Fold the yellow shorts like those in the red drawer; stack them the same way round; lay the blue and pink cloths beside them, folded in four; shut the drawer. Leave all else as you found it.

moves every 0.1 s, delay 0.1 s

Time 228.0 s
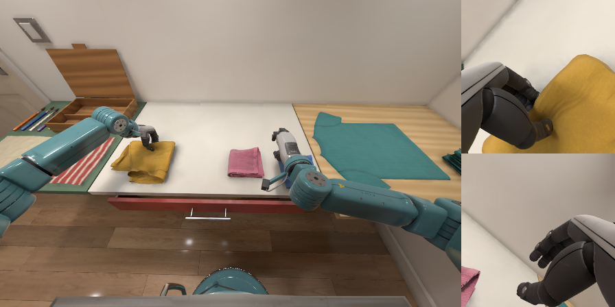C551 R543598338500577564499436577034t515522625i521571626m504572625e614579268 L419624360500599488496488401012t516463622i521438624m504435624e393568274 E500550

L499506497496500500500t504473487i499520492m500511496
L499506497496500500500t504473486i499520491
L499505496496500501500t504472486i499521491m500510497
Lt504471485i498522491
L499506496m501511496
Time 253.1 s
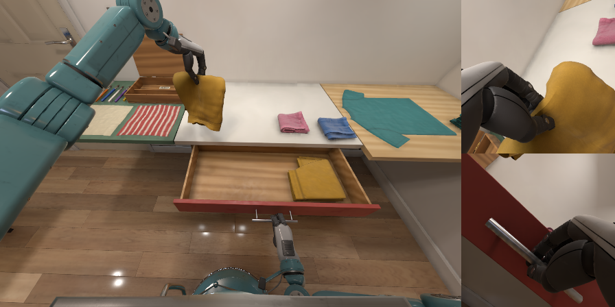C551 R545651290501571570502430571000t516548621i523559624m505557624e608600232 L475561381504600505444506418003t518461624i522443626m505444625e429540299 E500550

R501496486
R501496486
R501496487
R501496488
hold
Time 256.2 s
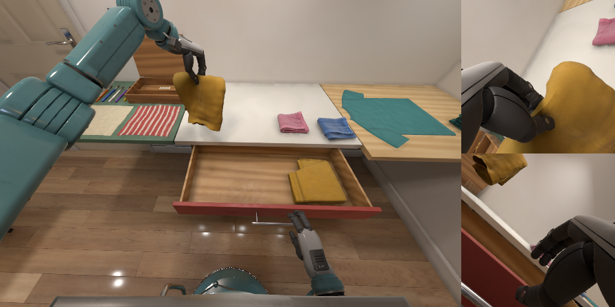C551 R553625283493571570492430571044t515517624i521576626m504576625e624585229 L475561382504600505444507418003t518461624i522443626m505444625e429540300 E500550

R539478534494488499500m500503500
R539480535491487498500i500502500
R537482536489487496500
R536484536488487495500
R535485535488487495500
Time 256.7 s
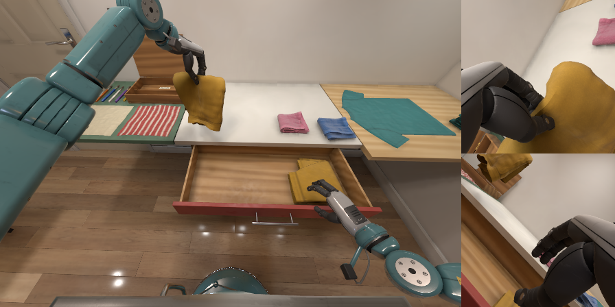C551 R572615300482581556473442576050t515514624i521579626m504579625e639549232 L475561382504600505444507418003t518461624i522443626m505444625e429540300 E500550

R534485532488487495500
R532485529488488495500
R528484522488489494500
R524483515488489494500
R521481511489488493500
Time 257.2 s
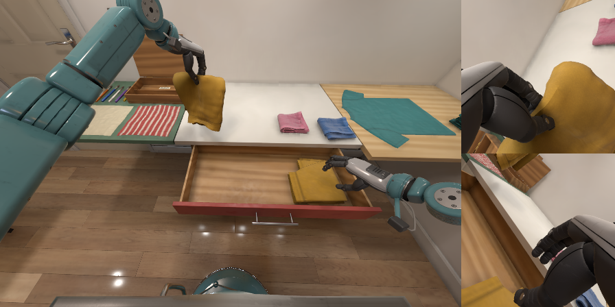C551 R588607314481593533451462579050t515514624i521579626m504579625e640533228 L475561382504600505444507418003t518461624i522443626m505444625e429540300 E500550

R520479510489489491500
R518477509489489490500
R517476508489489490500e497491513
R515476507490490491500
R512479505491492493500
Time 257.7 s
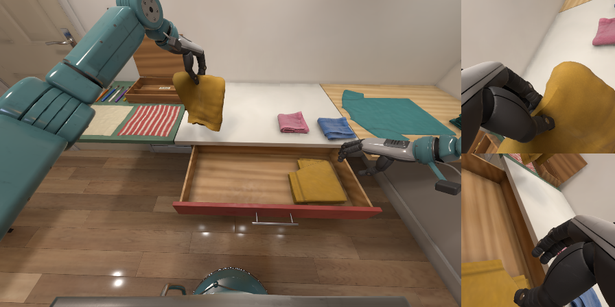C551 R598596318493599510432487572050t515514624i521579626m504579625e639525233 L475561381504600505444506418003t518461624i522443626m505444625e429540300 E500550

R508483503493494494500
R505488501495495496500
R502493501497497498500
R501497500
hold
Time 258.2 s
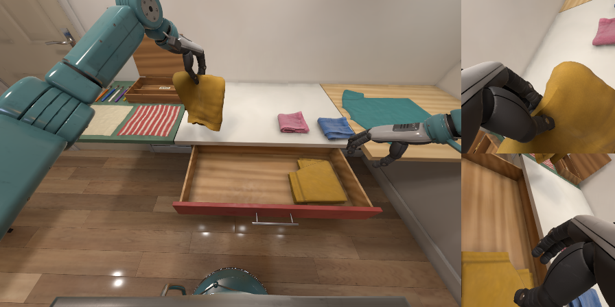C551 R602589319500600500425500566050t515514624i521579626m504579625e638523238 L475561381504600505444507418003t518461624i522443626m505444625e429540300 E500550

hold
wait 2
B501498501
B502492504
B503482508
B505472512
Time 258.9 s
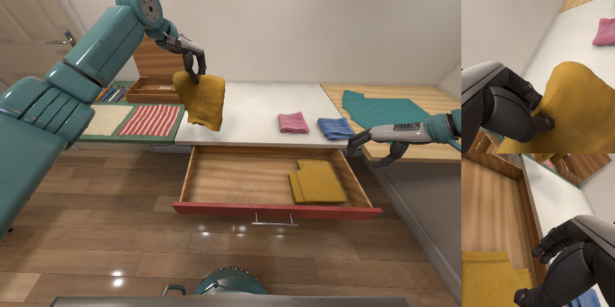C551 R602589319500600500425500566050t515514624i521579626m504579625e638523238 L475561381504600505444507418003t518461624i522443626m505444625e429540300 E500550

B508463515
B510455519
B511448523
B512443525
B513439527
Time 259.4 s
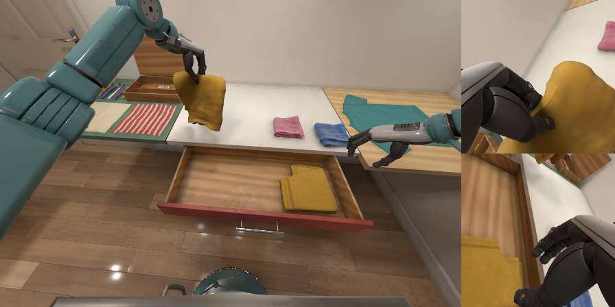C551 R602589319500600500425500566050t515514624i521579626m504579625e638522238 L475561381504600505444507418003t518461624i522443626m505444625e429540300 E500550

B514436528
B515434529
B515434529
B514436529
B513439527
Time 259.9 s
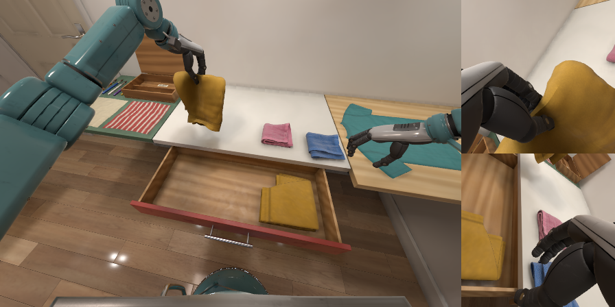C551 R602589319500600500425500566050t515514624i521579626m504579625e638522238 L475561381504600505444507418003t518461624i522443626m505444625e429540300 E500550

B512443525
B511449523
B509456520
B508463516
B506472512
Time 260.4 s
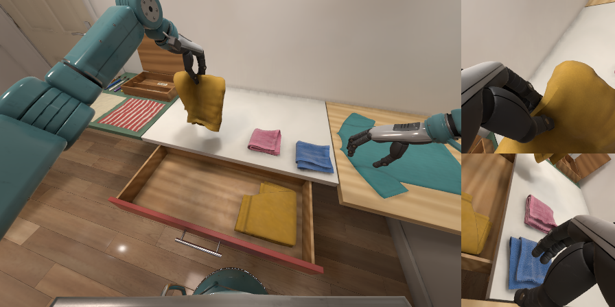C551 R602589319500600500425500566050t515514624i521579626m504579625e637522238 L475561381504600505444506418003t517461624i522443626m505444625e429540300 E500550

B504482508
B501491504
hold
hold
hold
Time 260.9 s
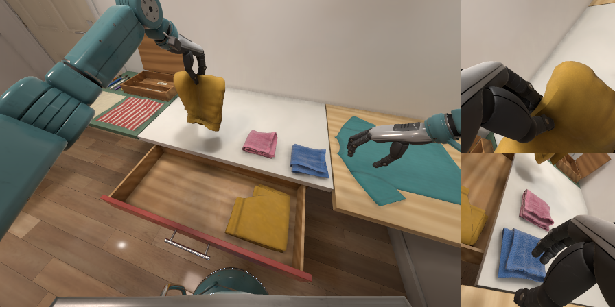C551 R602589319500600500425500566050t515514624i521579626m504579625e638523238 L475561381504600505444506418003t517461624i522443626m505444625e429540300 E500550

hold
hold
hold
hold
E487501
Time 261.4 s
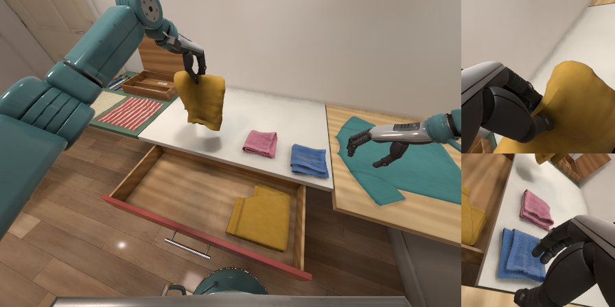C551 R602589319500600500425500566050t515514624i521579626m504579625e638523238 L475561381504600505444507418003t517461624i522443626m505444625e429540300 E500550

E463504
E440507
E434508
E450506
hold
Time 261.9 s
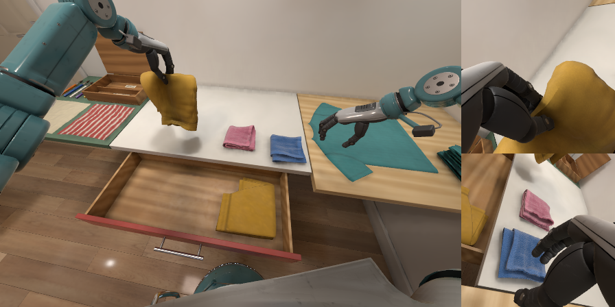C552 R582589337500600500413500550050t515514624i521579626m504579625e633522264 L445560373503600506461507408003t517461624i522443626m505444625e416539284 E488551

hold
hold
hold
hold
hold
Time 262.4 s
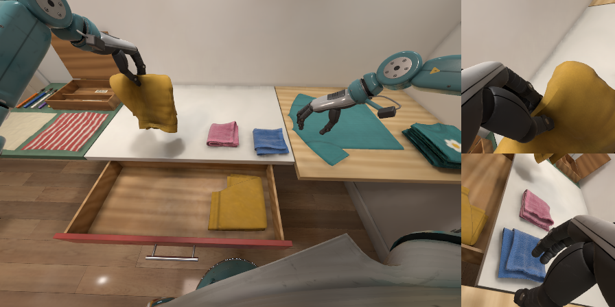C553 R571588344500600500409500541050t515514624i521579626m504579625e629522277 L432560367502600506470507405003t517461624i522443626m505444625e411539275 E483552

hold
hold
hold
hold
hold
hold
